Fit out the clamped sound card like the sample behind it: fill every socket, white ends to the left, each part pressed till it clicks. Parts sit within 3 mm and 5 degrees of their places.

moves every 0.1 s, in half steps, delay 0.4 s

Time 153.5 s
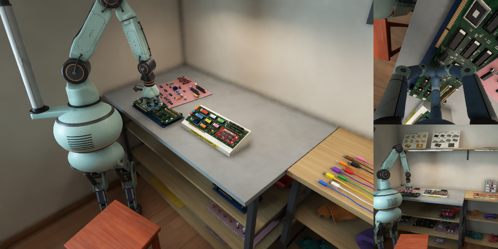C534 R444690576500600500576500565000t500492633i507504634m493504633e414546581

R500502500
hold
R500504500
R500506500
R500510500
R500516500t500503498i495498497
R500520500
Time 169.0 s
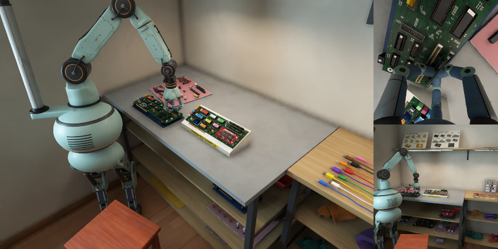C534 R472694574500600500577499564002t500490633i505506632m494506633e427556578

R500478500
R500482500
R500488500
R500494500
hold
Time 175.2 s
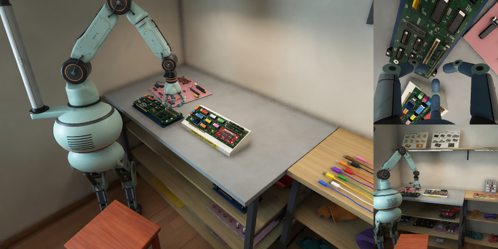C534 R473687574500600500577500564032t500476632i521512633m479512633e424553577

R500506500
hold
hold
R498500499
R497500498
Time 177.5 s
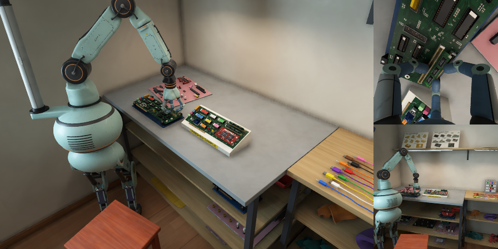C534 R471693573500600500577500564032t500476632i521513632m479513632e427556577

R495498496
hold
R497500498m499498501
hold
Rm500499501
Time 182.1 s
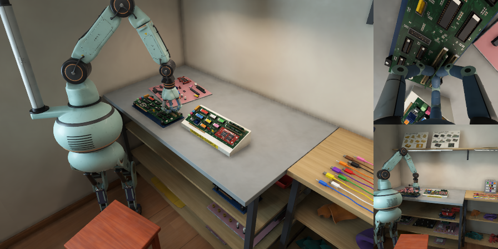C534 R470693572500600500577500564005t500488633i507505633m491506632e426555577

Ri496496496
R500498500
R500486500
R500470500
R500452500
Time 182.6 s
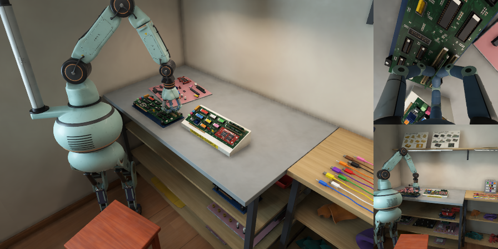C534 R470693572500600500577500564003t500489632i507505632m493505632e427555577

R502442501
R509448502
R518462503
R525484506
R527500508
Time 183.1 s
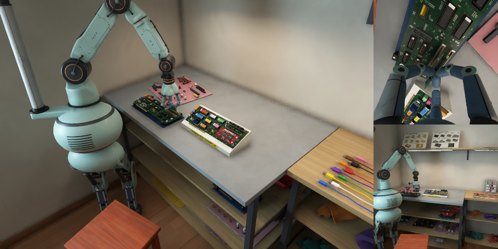C534 R470685572500600500577500564003t500489632i507505632m493505632e422551576

R521510506
R512510501
R504506501
hold
R500502500
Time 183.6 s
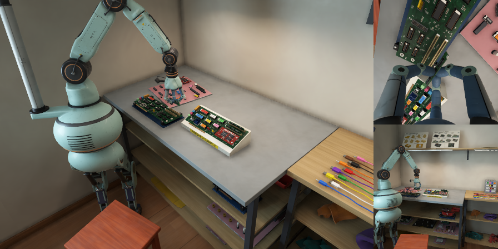C534 R475679573500600500577500564003t500489632i507505632m493505632e420549576

hold
hold
hold
R496508502
R492518504
R489526504
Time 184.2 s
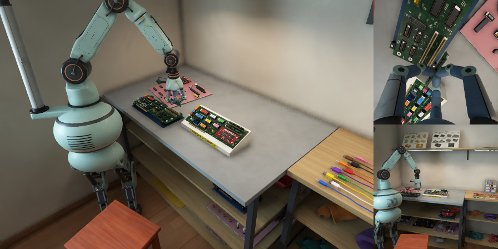C534 R476680573500600500577500564003t500489632i507505632m493505632e421550576

R486532505
R489530504
R493526502500502500500
R496520502
R499514502
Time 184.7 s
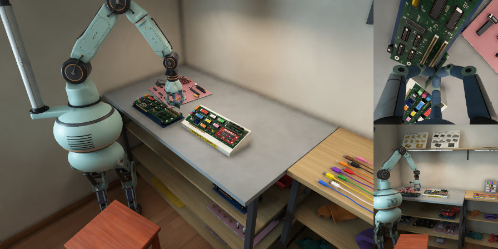C534 R475685574500600500577500564003t500489632i507505632m493505632e423552577

R500512500
R500510500
R500508500
R500506500
hold
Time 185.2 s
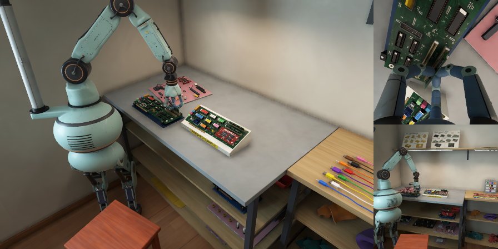C534 R473691575500600500578500563003t500489632i507505632m493505632e426555578

hold
hold
Rt500502499i498498499m502498499
Rt500499500i499500500m501500500
Rt500498500i502501500m498501500
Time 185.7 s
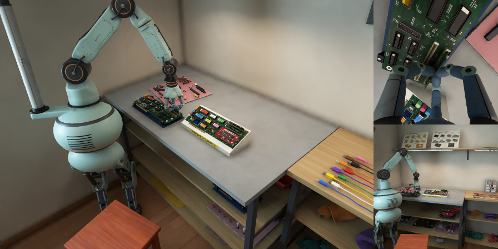C534 R473692575500600500578500563003t500489632i507505632m493505632e427556578

Rt500496500i504502500m496502500
hold
Rt500499500i504502500
Ri503501500m498501500
hold
hold
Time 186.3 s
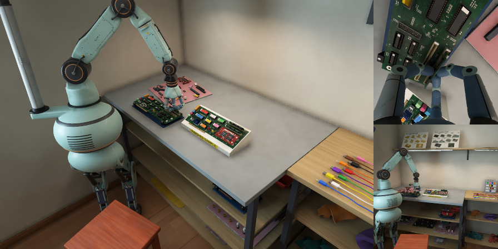C534 R473692575500600500578500563007t500487633i508506632m491506632e427556578

Rm499500501
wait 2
R500496500
R500492500
R500488500
R498484499
R495486496
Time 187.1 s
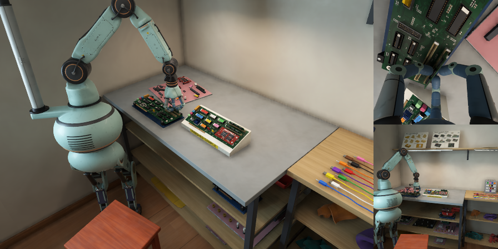C534 R473692575500600500578500563013t500485633i512508632m488508633e427556578

R493492492
R495496494
hold
hold
Rt500505500i496497500m504497500
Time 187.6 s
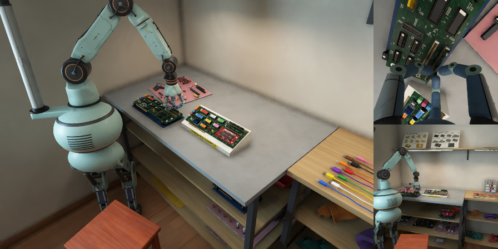C534 R473689574500600500578500563013t500485633i512508632m487508633e425554578

hold
Rt500505500i496497500m505497500
Rt500505500i496497500m505497500
Rt500505500i496497500m505497500
R500502500t500504500i496497500
Rt500503498i497498498m504497497
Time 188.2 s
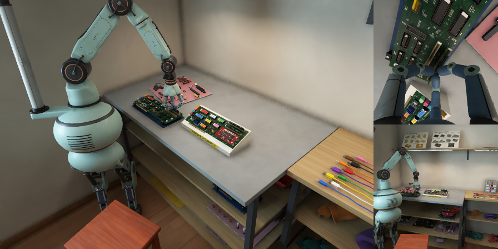C534 R472689573500600500578500563007t500489633i510506633m490506633e424553577

Rt500504497i495497497m505497496
hold
hold
R500504500
R500508500
R499514502
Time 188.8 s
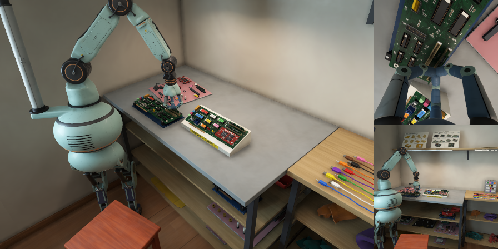C534 R472689573500600500578500563000t500493634i507504634m494504634e425553577

R499522502
R499530502m505497497
R499536502
R497534500i496498499m505498499
R496532499i496499500
Rt500503500m505499500
Ri496499500m504499500
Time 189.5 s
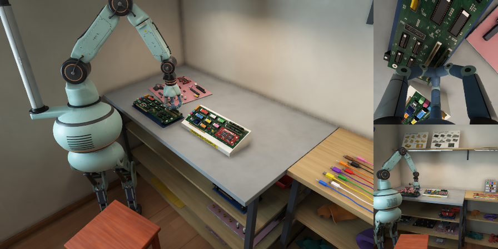C534 R472690574501600500578499563000t500494632i507503632m493503632e425554577

R497528500t500502500i496500500
R497516500t500498500i499501501m501501501
R497502500t500492501i505504502m495505502
R497490500t500489501i508506502m491507502
R500480500i508506502
R500474500i505503501
R502476504500502500500t500499500m498501500
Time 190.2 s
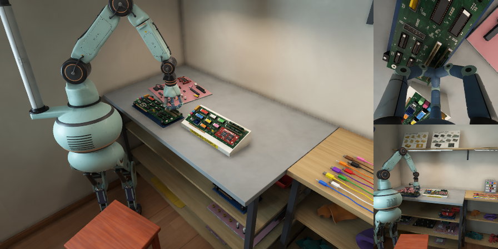C534 R472690574501600500578499563000t500492632i507504630m493504631e425554577

R509484522500514500500
R516494542500528500500m500499500
R529500569500546500500
R539502594500564500500t500501500i499499500m501499500
R545502611500574500500m501499500
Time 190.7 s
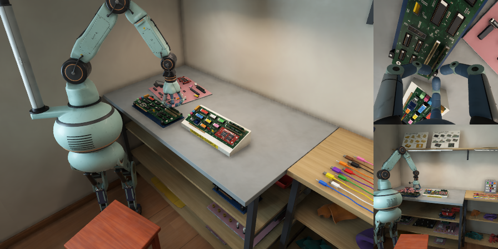C534 R472685574500600500579500561020t500482633i515509633m485510632e422551577

R547500615501578498500
R542500601501570498500
R533500582501558498500
R520500550501536498500
R510500523501516498500
